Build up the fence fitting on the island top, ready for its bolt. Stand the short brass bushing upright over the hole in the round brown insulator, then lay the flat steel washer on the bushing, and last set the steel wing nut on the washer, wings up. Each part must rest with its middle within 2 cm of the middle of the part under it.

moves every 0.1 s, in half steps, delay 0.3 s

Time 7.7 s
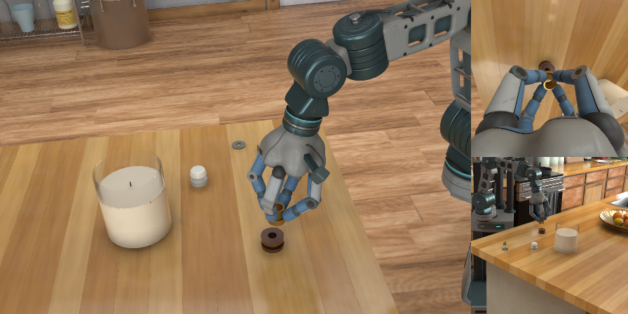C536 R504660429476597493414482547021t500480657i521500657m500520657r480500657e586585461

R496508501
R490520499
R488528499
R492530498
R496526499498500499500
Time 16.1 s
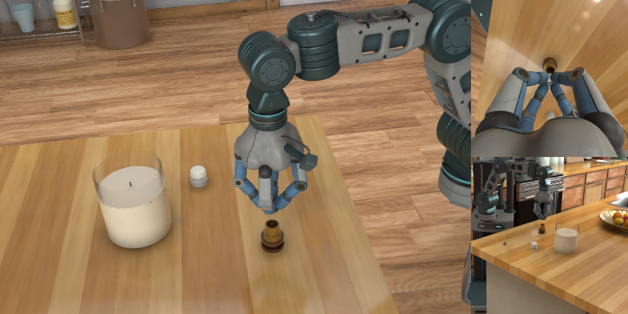C536 R501656429500600500401500515012t500484657i516500656m500515657r484500657e570590452

hold
R500510500
R499522502
R499528502
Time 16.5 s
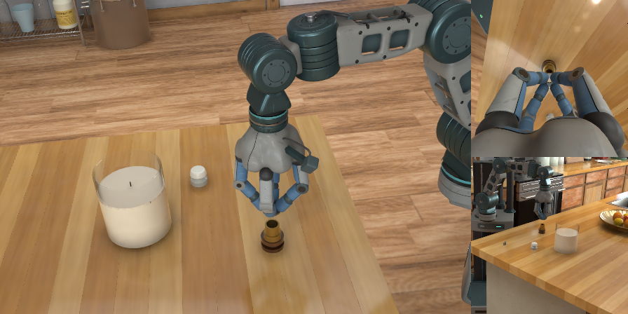C536 R502656428500600500401500515012t500484657i516500656m500515657r484500657e570590453

R502526501
R501522498
R500518500
R500512500
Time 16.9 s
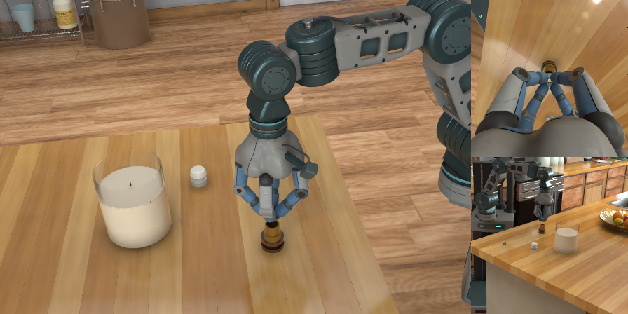C536 R501661429500600500401500515012t500484657i516500656m500515657r484500657e569591453

R502508501
Rt500499500i500500499m500500499r500500499
Rt500492501i508500501m500508500r492500500
Rt500487501i513500502m500513501r487500501
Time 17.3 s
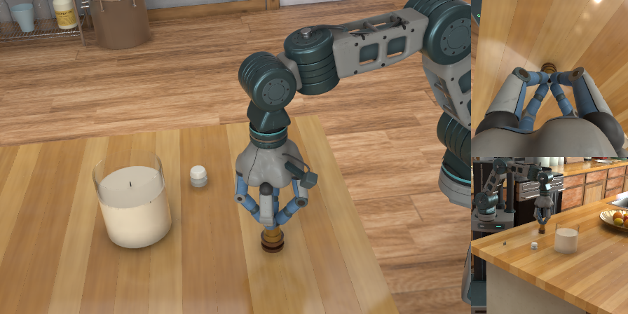C536 R501664429500600500401500515012t500484657i516500656m500515657r484500657e569591453

Rt500487501i513500502m500513501r487500501
Rt500493500
hold
Rr499500500
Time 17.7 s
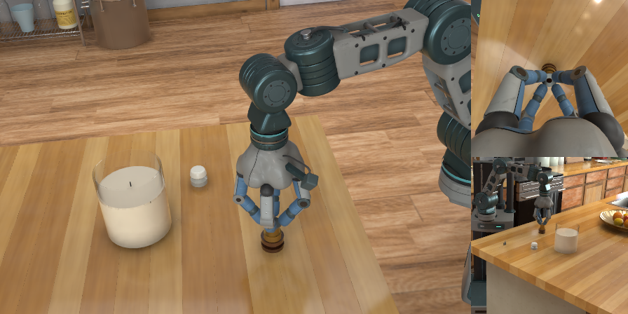C536 R502664429500600500401500515030t500475658i524500657m500524657r476500657e569591453

hold
Ri500500499
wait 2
R499492502
R500486508501500502500
R499484525505500510500
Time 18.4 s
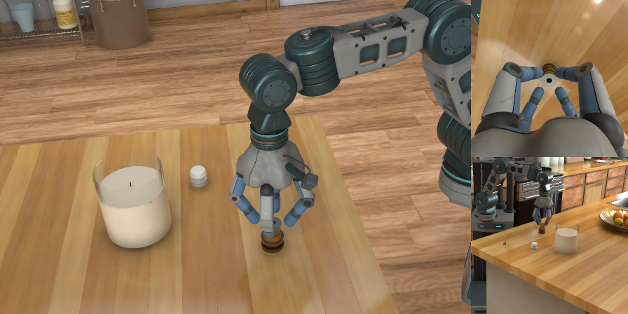C536 R502664429500600500401500515040t500470658i529500657m500529658r471500657e569591453

R499486546507500519500
R500490565511500528500
R501496575513502535500
R502500580516502538500
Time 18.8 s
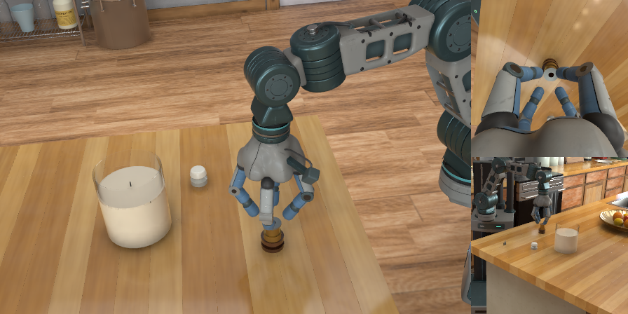C536 R501662433493600502401493515040t500470658i529500657m500529658r471500657e574589455

R501502582516500538500
R500506581516500538500
R500508579515500535500
R501508577512502531500
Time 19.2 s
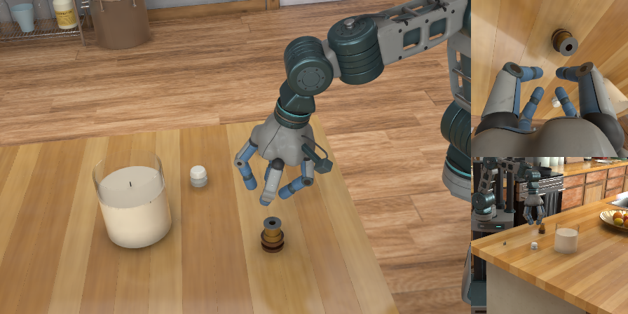C536 R500661450468594512407467513040t500470658i529500657m500529658r471500657e588585462

R498508579507502521500
R496510578500500500500
R494510579493500481500
R492512579488500469500
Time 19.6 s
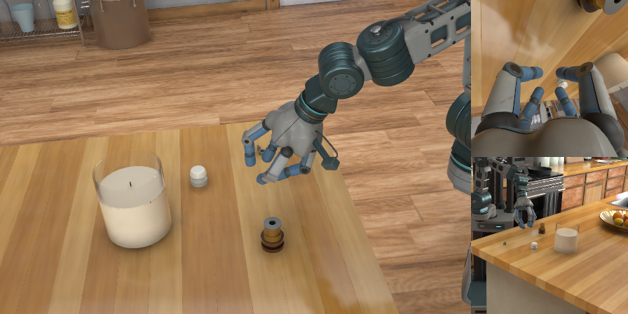C536 R500663467449584520416447510040t500470658i529500657m500529658r471500657e597584469

R491512581485500465500
R493514581486500463500
R492516579486502463500
R493520569485502465500
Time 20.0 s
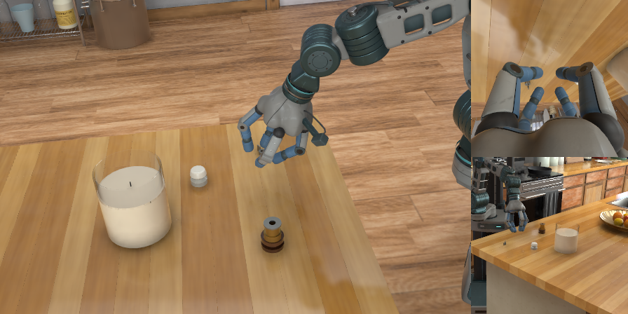C536 R499665483466593513408464513040t500470658i529500657m500529658r471500657e590586474

R494520559487500467500
R496516543489500474500
R497512524493500481500
R499508510
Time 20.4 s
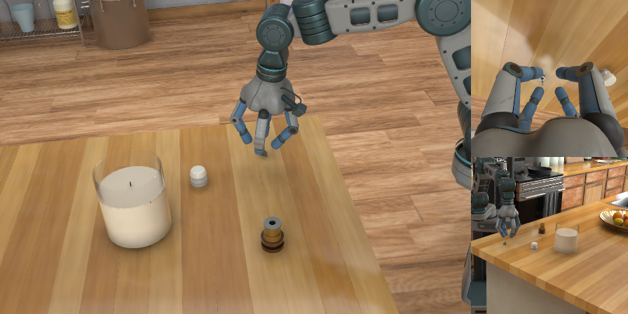C536 R498670499494600502401494516040t500470658i529500657m500529658r471500657e574593481

hold
hold
R500498500
hold
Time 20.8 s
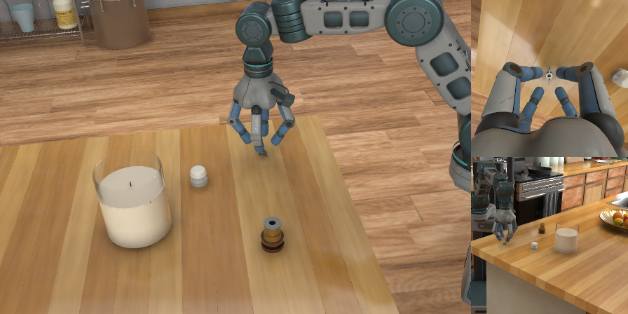C536 R498671501500600500401500516040t500470658i529500657m500529658r471500657e567597483

R500506500
R500516500500498500500
R500524500501496498500
R500524500
R500520500t500512500i489500500m500488500r512500500
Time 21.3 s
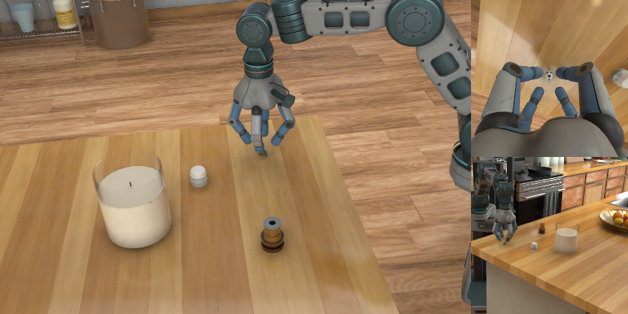C536 R498672501500600500401500516040t500470658i529500657m500529658r471500657e567597483

R502514501
R499508502t500513500i489500500m500487500r512500500
Rt500506500i489500500m500494500r508500500e502506507
R500500500t500506500i495500500m500494500
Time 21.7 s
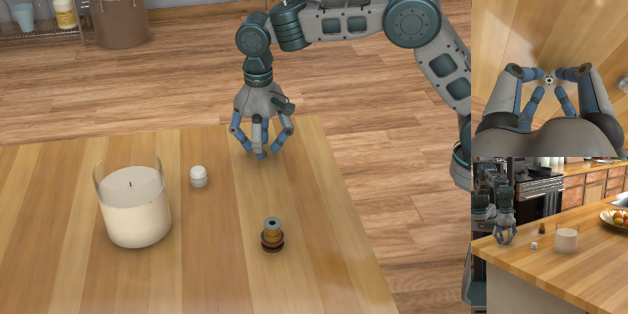C536 R498677501501600500401501515024t500479658i523500657m500522658r478500658e566598483

Rt500504500i495500500m500495500r505500500
Rt500504500i499500500m500494500r506500500
Rt500502499i498500499m500497499r503500499
Rt500505497i494500497m500493496r506500496
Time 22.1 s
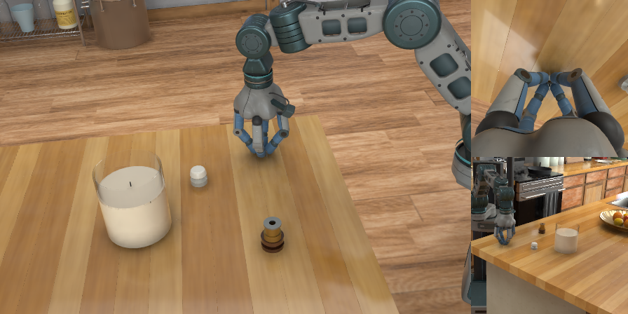C536 R498677501501600500401501515010t500486658i515500658m500515658r485500658e567598484

hold
hold
Rt500503498
hold
hold
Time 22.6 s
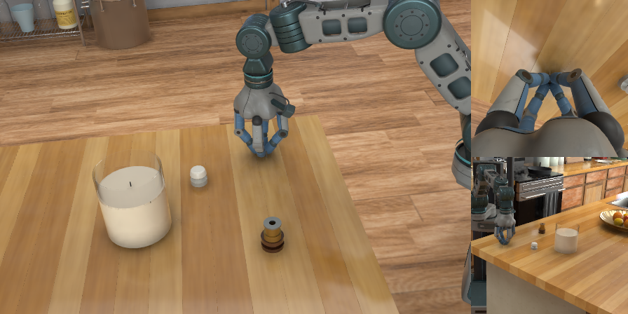C536 R498677501501600500401500515007t500487657i514500657m500513658r487500657e567598484

R500488500
R501472496
R501454484500498500500
R501444467500494500500
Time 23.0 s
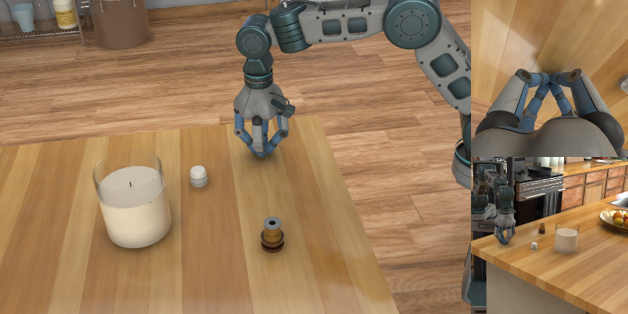C536 R498677501501600500401501515007t500487657i514500657m500513658r487500657e567598484

R503442440500490500500
R505446416500486500500
R506454400500486500500
R506464393500486500500
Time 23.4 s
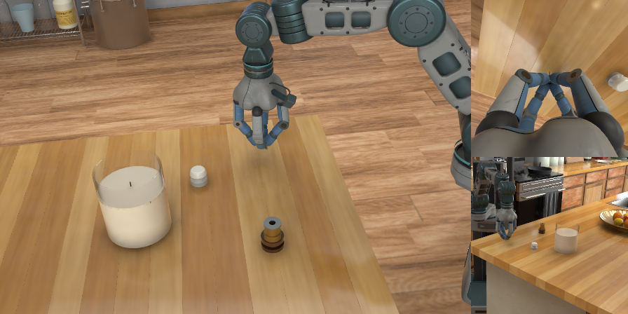C536 R498666494500600500401500511007t500487657i514500657m500513658r487500657e569595480

R504472391498486499500
R505478389499486498500
R505484389501484498500t500503499i494500497m501494497r504500498
R507488388500484500500
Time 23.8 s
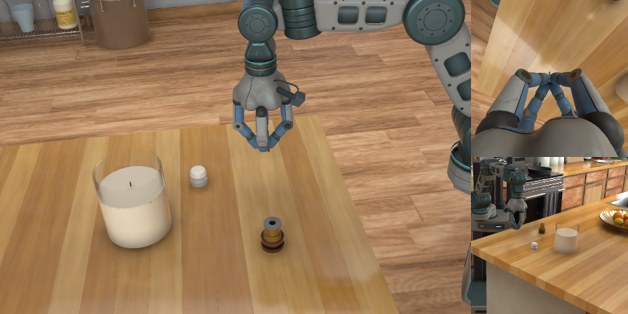C536 R499658475499600500400499502007t500487657i514500657m500513658r487500657e572591471

R507492388498486499500
R506496391498488499500
R503500403500490500500
R505504418500492500500
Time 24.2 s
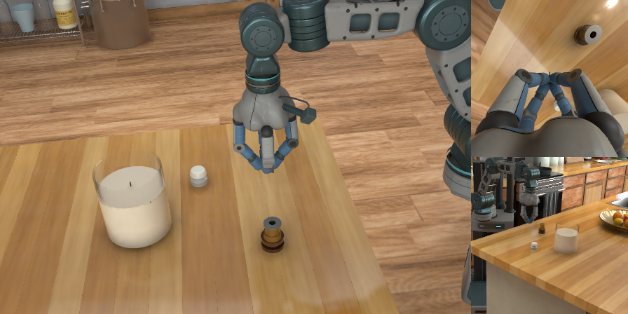C536 R501655452500600500400500491007t500487657i513500657m500513658r487500657e572590462

R505506441
R501506461
R500504479
hold
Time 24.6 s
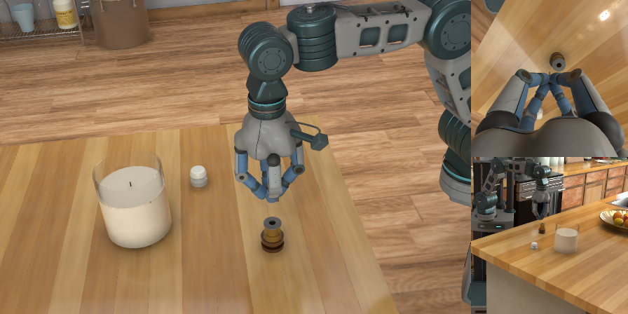C536 R502655432500600500401500484007t500487657i513500657m500513658r487500657e570590454

hold
hold
hold
R502512501
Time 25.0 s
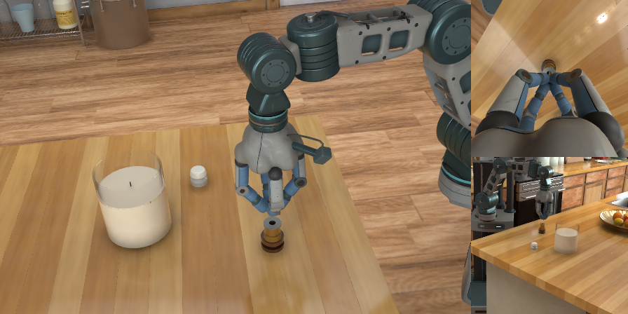C536 R502656428500600500401500484007t500487657i513500657m500513658r487500657e569590453

R502524501
R500528500
R500526500
R500520500
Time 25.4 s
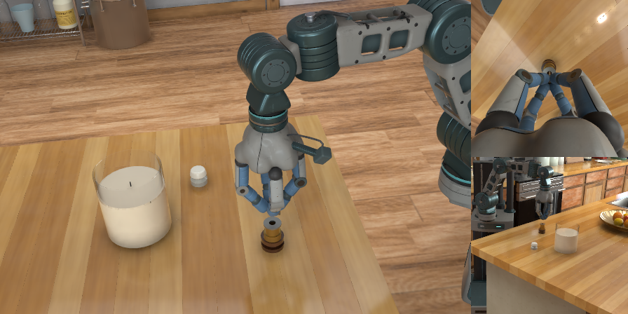C536 R502658428500600500401500484007t500487657i513500657m500513658r487500657e570590453

R500512500t500502499i496500498m501495497r503500499
Rt500501499i499500499m500498499r501500499
Rt500499500i501500500m500501500r499500500
Rt500497500i503500500m500503500r497500500
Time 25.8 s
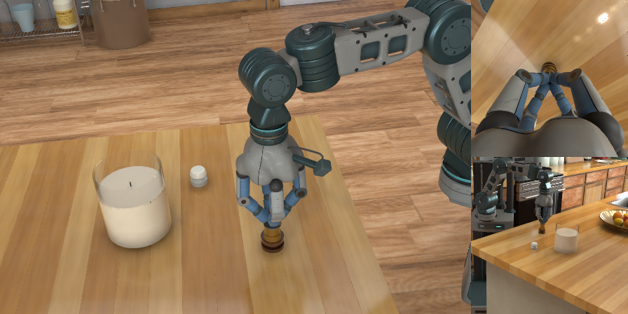C536 R502662428500600500401500484007t500487657i513500657m500513658r487500657e569591453

Rt500495500i505500500m500505500r495500500
Rt500483500i517500500m500517500r483500500
Rt500486500i514500500m500514500r486500500
Ri510500500r490500500
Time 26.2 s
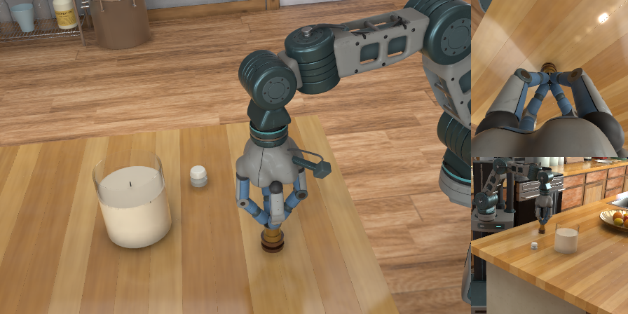C536 R502663428500600500401500484013t500484657i516500657m500516658r484500657e569591453

Ri503500500
Rm500501500
hold
hold
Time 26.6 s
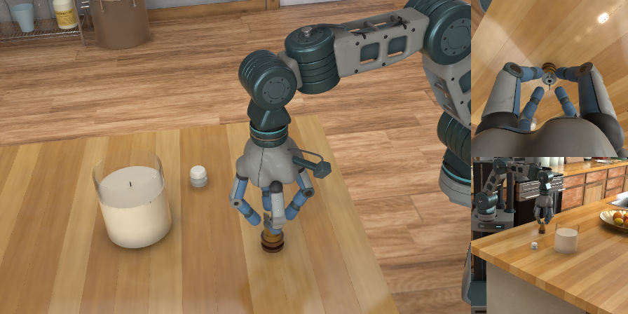C536 R502663428500600500401500484040t500470657i529500657m500530658r471500657e569591453

R502488501
R502474501499500502500
R506464502498500508500
R512460503496500515500
R519458506493500523500
R525458507492500529500t500494500i506500500m500506500r494500500
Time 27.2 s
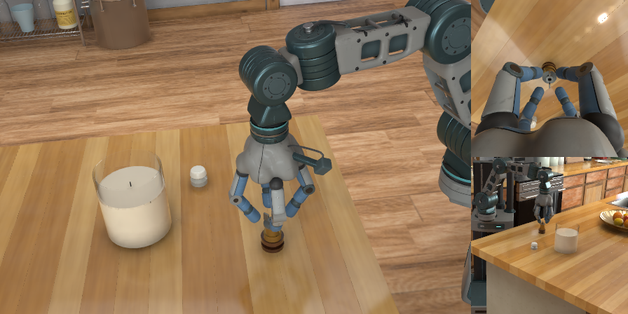C536 R502659428499600500401499484040t500470657i529500657m500530658r471500657e571590454

R531458509491500533500t500482500i518500500m500518500r482500500
R535460510491500533500t500477500i524500500m500524500r476500500
R537462511491500533500t500482500
R537464511491500533500
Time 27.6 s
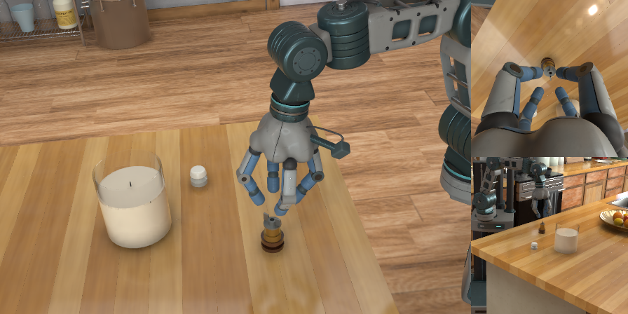C536 R505651429481598495403481484047t500467657i532500657m500533658r468500657e587584461

R537466511491500531500
R537468511492500529500
R533474509492500527500
R528480510493500523500
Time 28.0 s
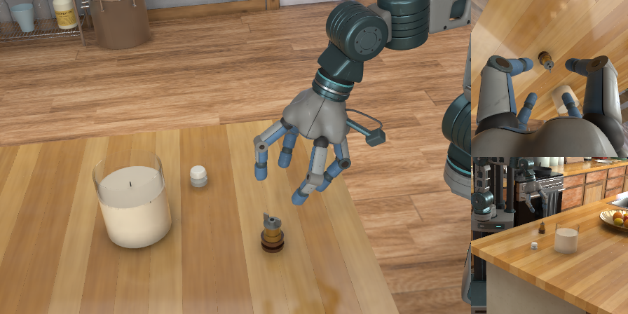C536 R512643431458590488411457487089t500446658i553500657m500554658r447500657e607583472

R521488508496500515500
R513492504495500509500
R508496500
R504498501499500502500
